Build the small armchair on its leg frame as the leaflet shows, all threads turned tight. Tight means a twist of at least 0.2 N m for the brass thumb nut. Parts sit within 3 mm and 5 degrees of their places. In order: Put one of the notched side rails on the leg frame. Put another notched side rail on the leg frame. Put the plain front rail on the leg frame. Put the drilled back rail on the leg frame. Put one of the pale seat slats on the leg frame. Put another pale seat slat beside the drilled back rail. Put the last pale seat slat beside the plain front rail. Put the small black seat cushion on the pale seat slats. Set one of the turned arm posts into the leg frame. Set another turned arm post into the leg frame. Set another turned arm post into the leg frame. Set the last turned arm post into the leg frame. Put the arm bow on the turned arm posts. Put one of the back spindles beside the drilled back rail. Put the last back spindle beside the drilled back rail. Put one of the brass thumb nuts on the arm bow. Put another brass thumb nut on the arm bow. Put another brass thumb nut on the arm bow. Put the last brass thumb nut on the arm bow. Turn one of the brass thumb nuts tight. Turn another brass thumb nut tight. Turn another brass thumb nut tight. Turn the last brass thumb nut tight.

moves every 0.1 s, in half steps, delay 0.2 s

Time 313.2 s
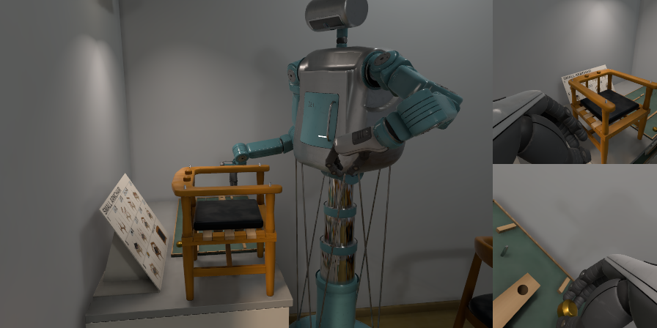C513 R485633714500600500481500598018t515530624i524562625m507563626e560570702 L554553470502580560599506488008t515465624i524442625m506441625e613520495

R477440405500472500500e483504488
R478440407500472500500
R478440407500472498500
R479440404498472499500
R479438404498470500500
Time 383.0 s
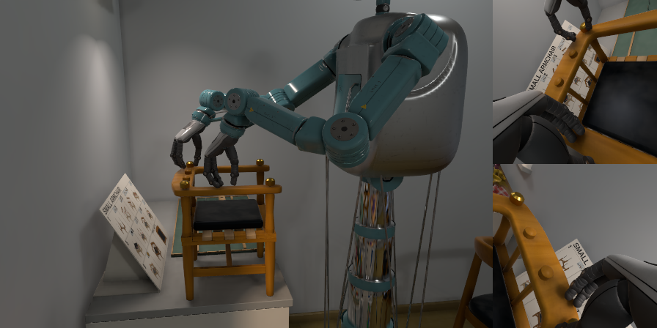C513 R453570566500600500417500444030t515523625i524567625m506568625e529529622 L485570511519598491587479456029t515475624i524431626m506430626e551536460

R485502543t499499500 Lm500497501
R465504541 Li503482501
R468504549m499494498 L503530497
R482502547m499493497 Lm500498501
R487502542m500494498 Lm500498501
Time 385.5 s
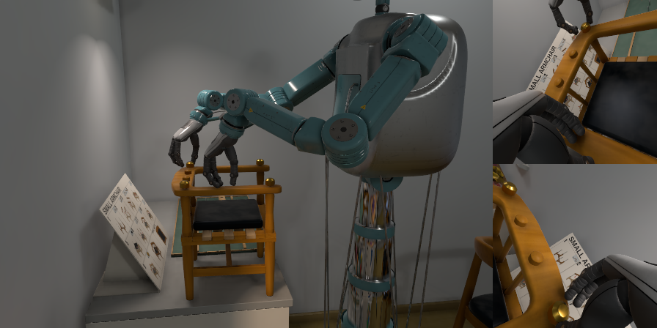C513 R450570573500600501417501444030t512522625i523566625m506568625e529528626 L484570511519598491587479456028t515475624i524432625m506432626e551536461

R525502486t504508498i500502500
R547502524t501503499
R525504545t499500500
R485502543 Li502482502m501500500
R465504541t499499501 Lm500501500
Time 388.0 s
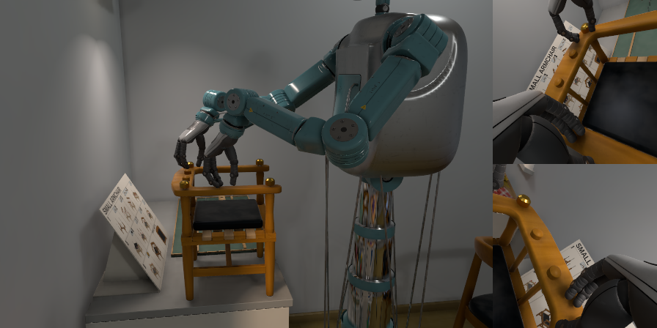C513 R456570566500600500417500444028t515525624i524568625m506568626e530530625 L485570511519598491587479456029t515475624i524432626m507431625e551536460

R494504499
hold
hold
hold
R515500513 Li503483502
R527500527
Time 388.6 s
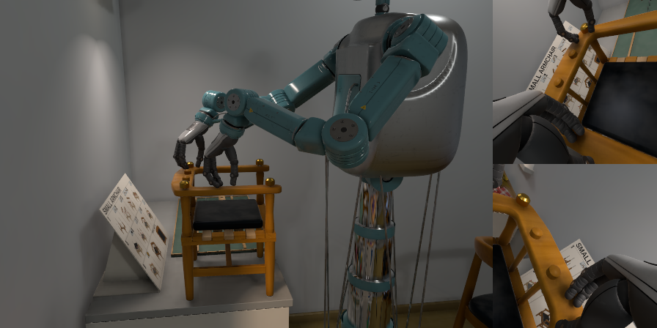C513 R455571566500600500417500444028t515525624i524568625m506568626e530530625 L485570511519598491587479456029t515475624i523431625m507431625e551536460

R506502534
R475502535
R465504543 L505532497i503483502
R470504548m499494498
R484502547m499493497
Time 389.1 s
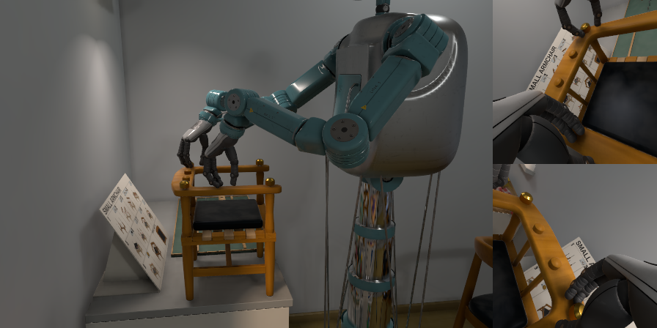C513 R457570571500600500418500443031t515525624i524568625m507573627e532530630 L485570511518598491587480456029t515475624i524431625m507431625e551536460

R489502540i499494499m500497499
R478504495i499490499m500501500 L507530496
R465502449i499491499
R482502434i499495499
R508502449i500501500
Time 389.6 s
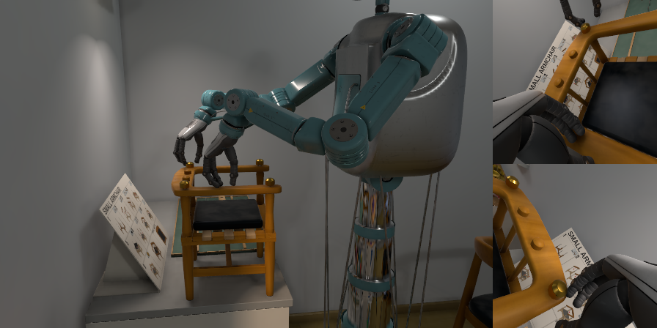C513 R452571579500600500417500444028t515525624i524569625m506567625e531528631 L485570511519598491587479456028t515475624i524432625m507431625e551536460

R514502454
R508502455t506507500 Li503482502
R523502486t505509499i500502500
R545502524t502506499i500501500
R525504545t500501500 Li503482502
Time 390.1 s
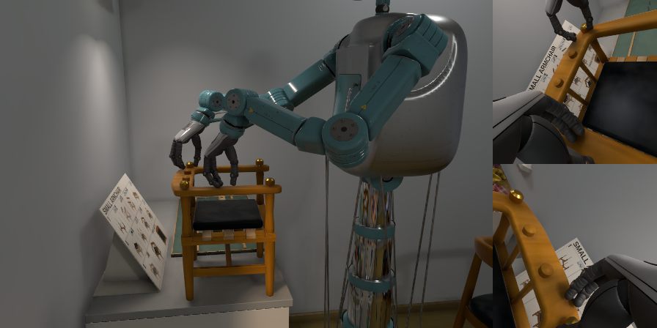C513 R452571566500600500417500444031t515522625i524567625m506569625e528528623 L485570511519598491587479456029t515475624i524432625m507431625e551536460

R487502540t499499500
R466504541 Li503482502
R470504546t499499500m499494499
R483502549m500493499
R489504542m500497499
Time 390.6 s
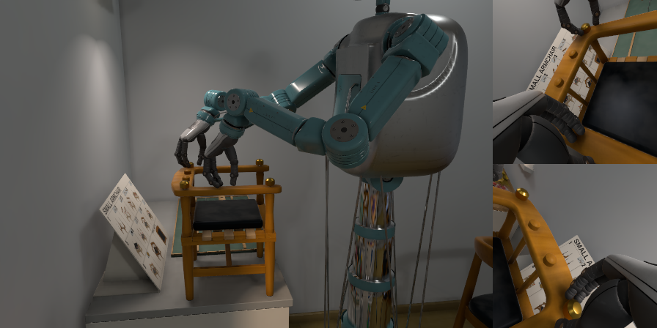C513 R455571573500600500417500443030t516526624i524569625m507573626e532530630 L485570511519598491587480456029t515475624i524431625m507431625e551536460

R479504497i499491499m500499500
R469502448i499492499m500501500
R483500436i500498500
R509502451i500501500
R514502454
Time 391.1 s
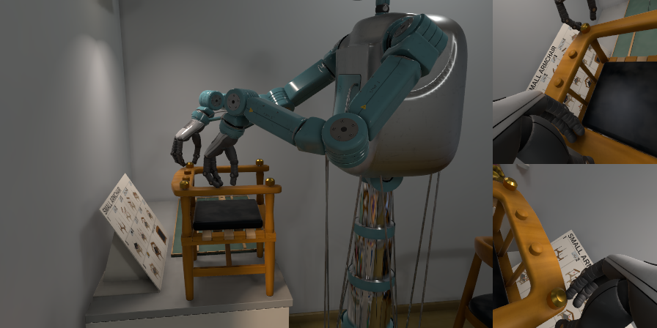C513 R450571576500600500417500444027t515525624i524567625m506567625e529528628 L485570511519598491587479456029t515475624i524432625m507431625e551536460

R508502455t506506500
R523502484t505508499
R542504523t502505500e528516551
R520504542t500501500
R483504541t499499500
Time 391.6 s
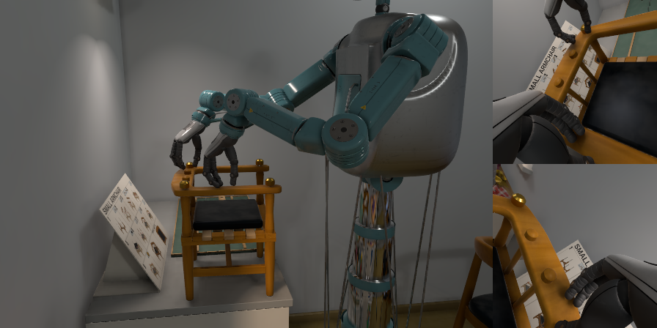C513 R454571565500600501417500444028t516525624i524568625m506568625e530529624 L485570511519598491587480456029t515475624i524432625m507431625e551536460

R466504541
R470504546t499499500
R484502547m499496499
R489502542
R481502498i499492499
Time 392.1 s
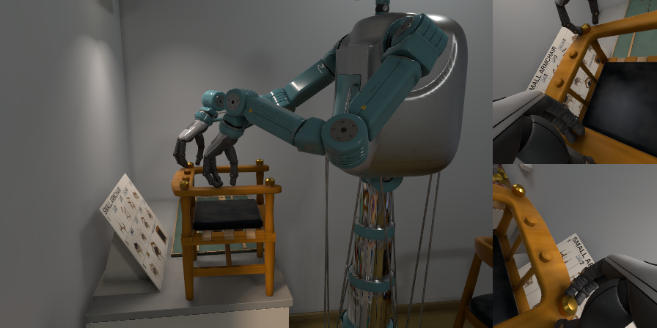C513 R453571575500600500418500443031t516526624i525573626m507570625e531529631 L485570511519598491587480456029t515475624i524432626m507431625e551536460

R472502451i499493499m500501500
R487502437m500501500
R509502451i500501500
R512502456
R504500456t505506499
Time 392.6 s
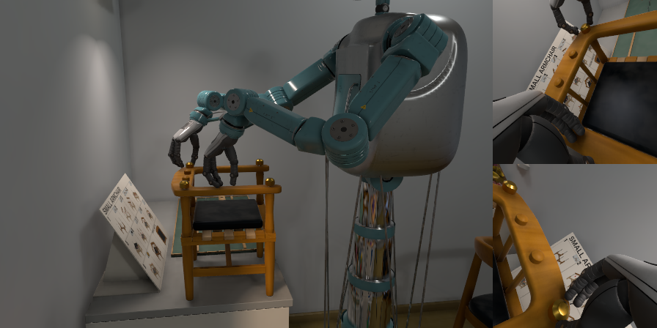C513 R450571573500600501417501444030t512523624i523566625m506569625e529527626 L485570511519598491587479456029t515475624i524432626m507431625e551536460

R509500486t503507499
R517500521
R507502539t500500501 Li503482501
R490504535500496500500
R486504518500472500500t499499500
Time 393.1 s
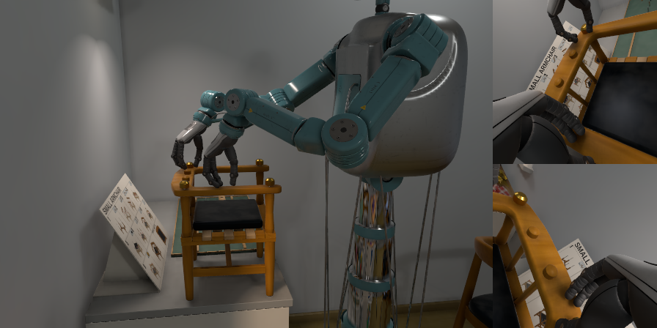C513 R454571568500600501417500444027t516527624i524568625m506569625e530529626 L485570511519598491587480456029t515475624i524432626m507431625e551536460

R491502504500444500500
R494500501500430498500 Li503483502
R496502499500432498500
R497502497498456500500
hold
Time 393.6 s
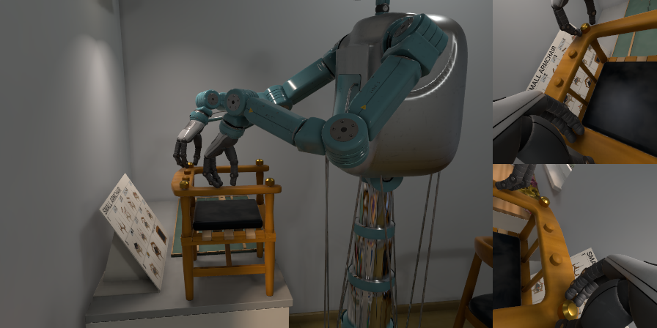C513 R453571573500600500440501420028t515526624i524568625m506569625e527525627 L485571511519598491587479456029t515475624i524431625m507431625e551536460

R498502500 Lm500501500
hold
R496502501502500500500
Li503484503
R496502499500500500500 Lm500499500
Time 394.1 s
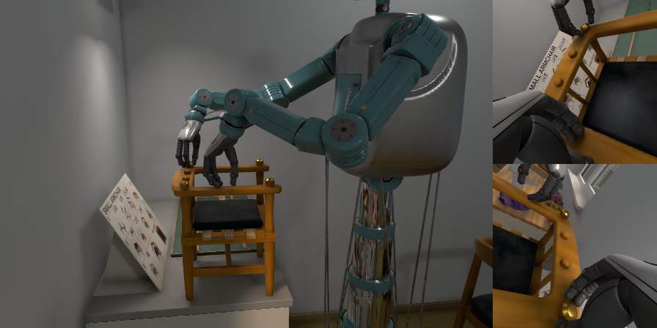C513 R453571572500600500456500410028t515526624i524568625m506569625e525522625 L485571511519598491587479456029t515475624i524431625m506432625e551536460

R494506501496500501500
Rt500504500i500496500m500496500
hold
Rt500504500i500495500m500496500
Rt500499500i500495500m500496500
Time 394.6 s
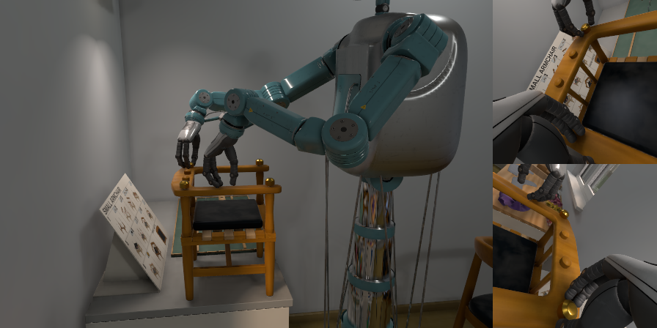C513 R453571573499600498456498410024t515527624i524566625m506567625e525523625 L484570511518598491587480456028t515475624i524432626m507431625e551536460

Ri500501500m500496500
Rt500501500i500499500m501500500
Rt501512497i499494498m500496498
Rt502521494i499489497m500492496 Li502483501
Rt501518495
Rt502519494i498489497m499491497
hold
Li503483502
hold
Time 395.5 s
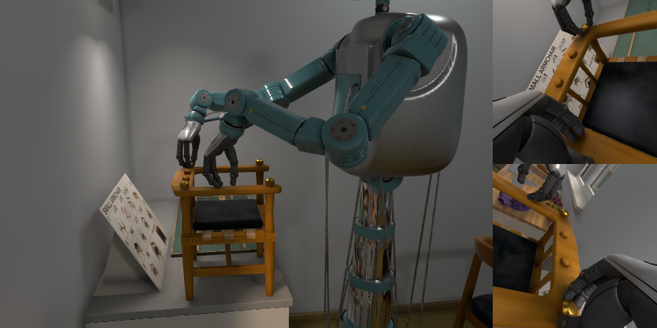C513 R453571573499600498456498410017t515531624i524563625m506563625e525523625 L485571511519598491587479456029t515475624i524431625m507431625e551536460

hold
R496502499500516500500
R496502499500532500500
R498502499500540500500
R496502499500542500500
R496502499500542502500
R496502499500540502500
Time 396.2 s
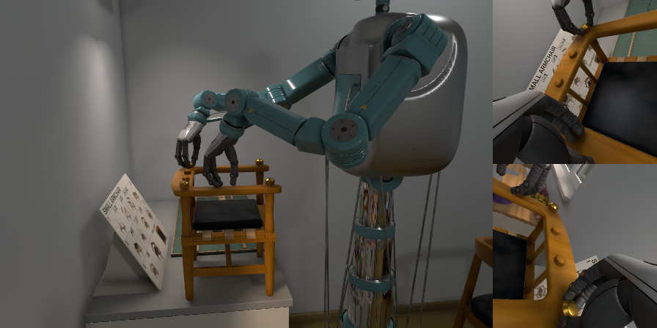C513 R453571573499600499441498419017t514531624i524563626m505562625e528525628 L485570511519598491587479456029t515475624i524431625m507431625e551536460

R496502499500540500500
R496502499500542500500t505520493i498489496m500492496
R496502499500542500500t506523491i498487495m500490495
R496502499500540500500t507526490i498486495m500489495
R496502499500540500500t507527490i497486495
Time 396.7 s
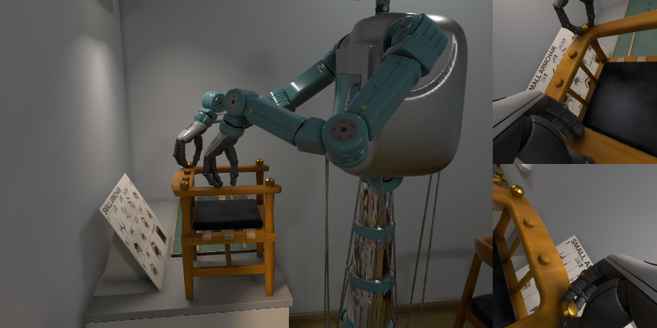C513 R453571573498600499416498446017t513531624i524562625m506562625e531530629 L485570511519598491587479456029t515475624i524431625m507431625e551536460

R496502499500542500500t508527490m500488495
R496502499500542500500t509527489
R496502499500542500500
R496502499500540500500 Li503484502
R496502499500540500500
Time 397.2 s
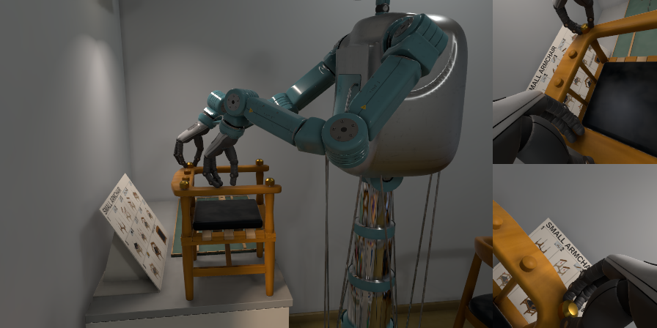C513 R453571572497600500402498480016t511531624i524561625m506562625e533533624 L485570511519598491587479456029t515475624i524431625m507431625e551536460

R496502499502542500500e493500471
R496502499502540500500t511527489m499488494
R496502499500530500500
R496502499500520500500 Li503484503
R496502501500516500500
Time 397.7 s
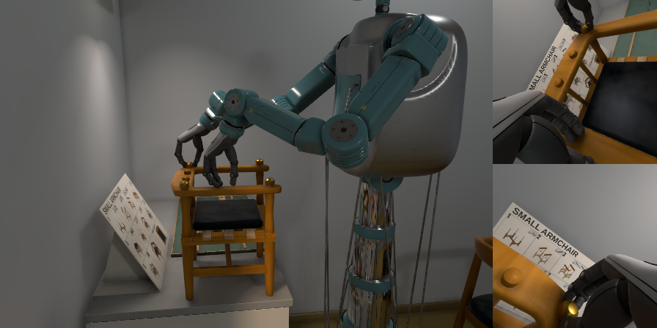C513 R453572572497600501401497516016t511531623i524561625m507562625e532534617 L485570511518598491587480456029t515475624i524431625m507431625e551536460

R496502499500514500500t513527489
R496502499500514500500
R496502499500514500500 Li503483501
R496502499502514500500
R496502499500514500500
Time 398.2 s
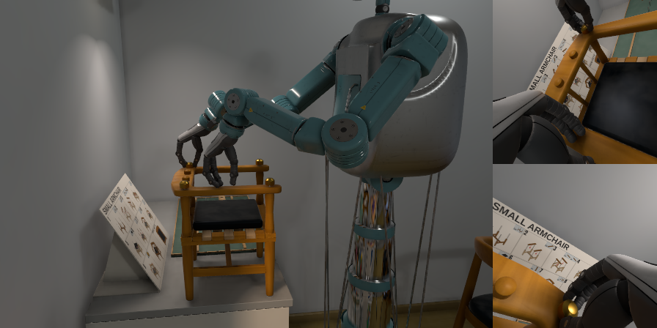C513 R453572572497600501405497531016t512531624i524562625m506562625e532534613 L485570511518598491587480456028t515475624i524432626m507431625e551536460

R496502499500516500500
R496502499500516500500
R496502499502514500500
R496502499500516500500
R496502499500526500500t513527489i497485494
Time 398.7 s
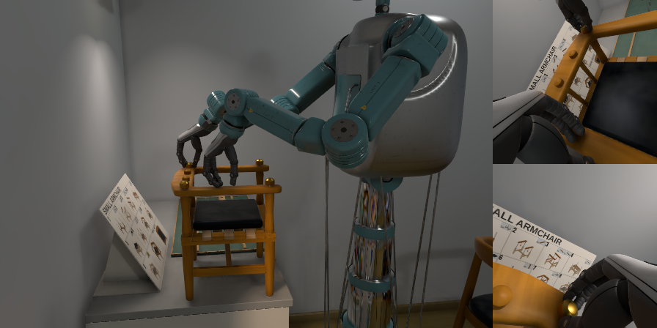C513 R453571572497600502410497542016t513531624i524562625m506562625e531534609 L485570511518598491587480456029t515475624i524432626m507431625e551536460

R496502499500534500500
R496502499500530500500
R496502499500520500500
R496502499502516500500t514528488
R496502499502516500500
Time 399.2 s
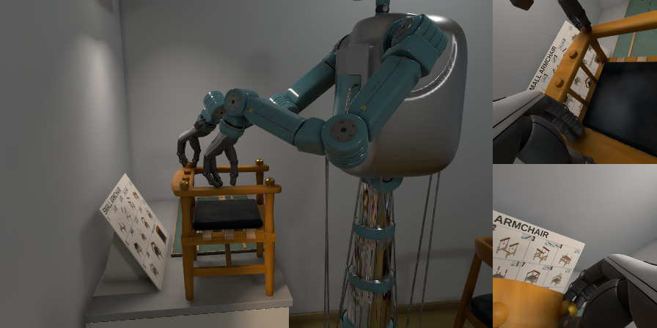C513 R453572572498600502420497560016t512531624i524562625m506562625e530532603 L485570511518598491587480456029t515475624i524432626m507431625e551536460

R496502499500516500500 Li502483501
R496502499500498500500
Rt515528488
hold
Li503484502
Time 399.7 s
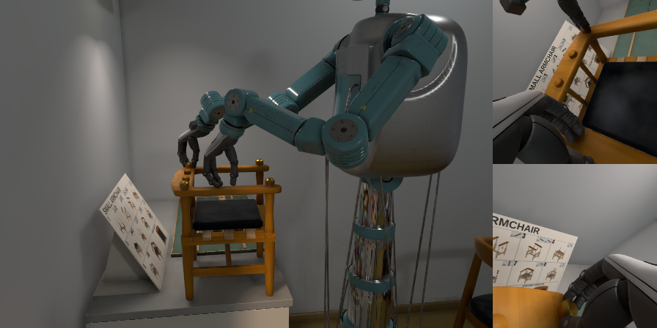C513 R453572572498600502426497567016t513531624i524562625m506562625e529531600 L485571511519598491587479456029t515475624i524431625m507431625e551536460

hold
Rt511521492i498488496m499491496
Rt504507498i499496499m500497499
Rt500499500i500501500m500501500 Li503485502
Rt500499500
Rt501499500i500502500m500502500
Rt501499500i500503500m500502500 Li503485503
Rt502495500i500505500m500505500
Rt503495500m500505500
Rt503495500m500503500
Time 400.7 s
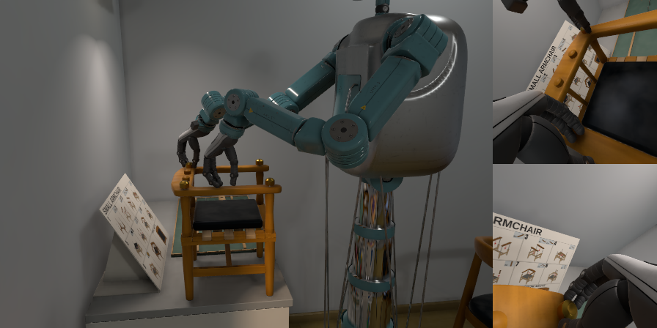C513 R453571572498600502425497566022t513528624i524565625m506565625e530531600 L485571511519598491587479456029t515475624i524431625m507431625e551536460

Rt502497501
hold
hold
hold
hold
hold
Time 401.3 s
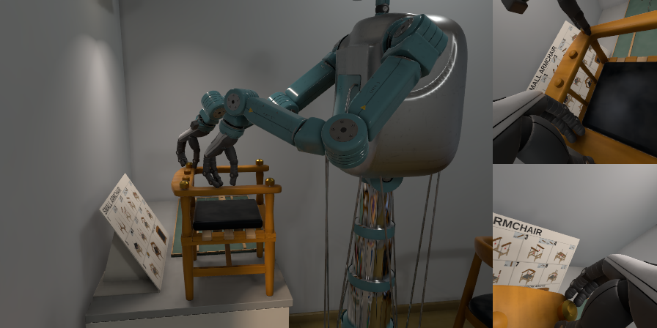C513 R453571572498600502425497566031t516524624i524569625m506569625e529531600 L484570511518598491587480456028t515475624i524432626m507431625e551536460

hold
R500478500500498500500t500502500i500499500 Li502483501
R504454499500494500500t500507499i499496500m500498500
R516452500500482500500t500513498i499494499m500495499
R533468502501470498500t499500500i500501500m500500501
R544480504501462498500m500502501
R544484504500460498500
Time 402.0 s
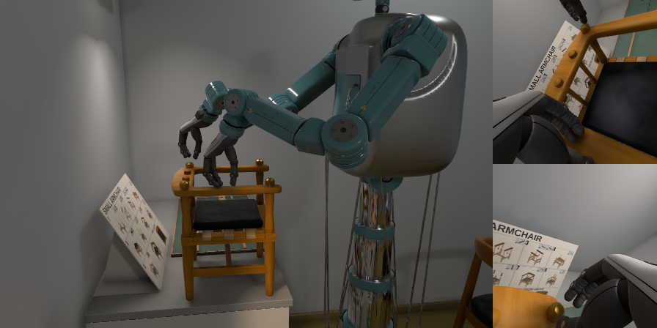C513 R456563572498600502419497559019t516532623i523565625m506566624e530531603 L485571511519598491587479456029t515475624i524431625m507431625e551536460

R542488502500462498500m500501500
R540488503500462498500
R540486503501460498500e516508552 Li503484503
R540486503501462498500e514504552 Lm500500501
R539488501500462498500
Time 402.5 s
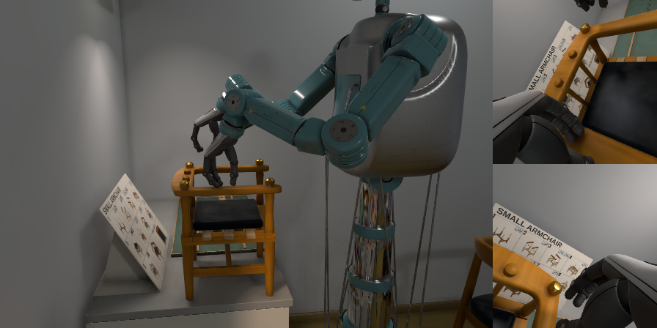C513 R468559573498600502404497527028t515526624i524568625m506569625e536538617 L485571511519598491587479456029t515475624i524431625m506431625e551536460

R539488501500462498500
R540486503500460498500
R540486503500460498500 Lm500500499
R537486501500462498500
R537488501500462498500
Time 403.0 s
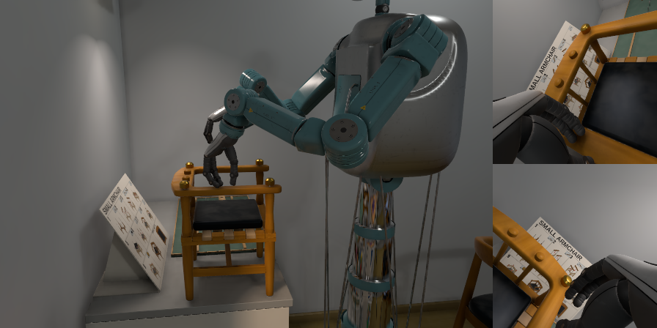C513 R479555574498600501400498491028t515526624i524568625m506569625e540539630 L485570511518598491587480456028t515475624i524432626m507431626e551536460

R539486501500462498500 Li503483501
R540486503501460498500
R540488503501460498500
R538492503500462498500
R535496502500462498500
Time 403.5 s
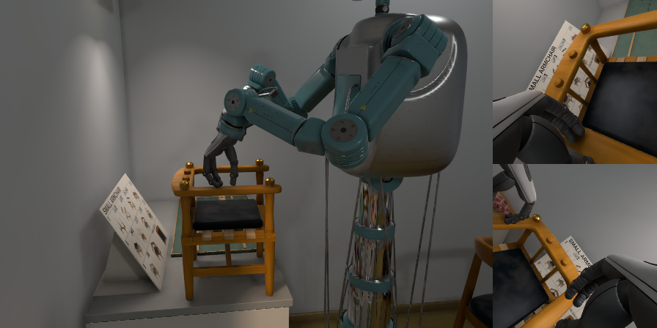C513 R491551575498600501410499457028t515526624i524568625m506569625e544537640 L485570511519598491587479456029t515475624i524432625m506431625e551536460

R535502502500462498500
R533508502499462496500
R530514503500460498500
R527520502500460498500
R525526500500462498500
